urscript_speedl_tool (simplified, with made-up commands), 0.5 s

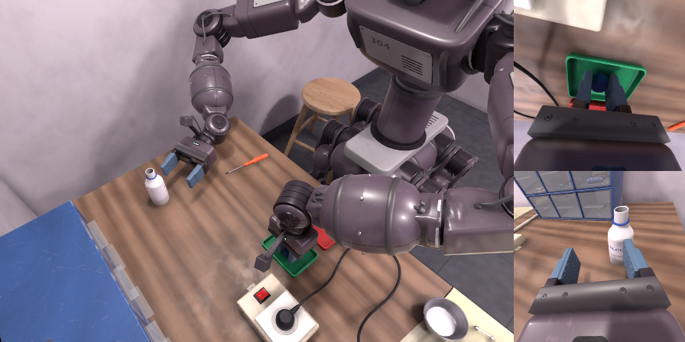R -207 614 530, -49 11 -86, -87 -3 49, 70. L 64 658 342, 0 100 -1, -65 0 76, 24. Camera 1405, -1 75 66, 100 2 0

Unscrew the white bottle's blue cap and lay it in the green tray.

right: speedl(in_tool([0.052, -0.263, -0.078, 1.24, 0.08, -0.60]), a=5)
right: rq_move(84)
left: speedl(in_tool([0.000, 0.000, 0.007, 0.00, 0.00, 0.01]), a=5)
left: rq_move(151)
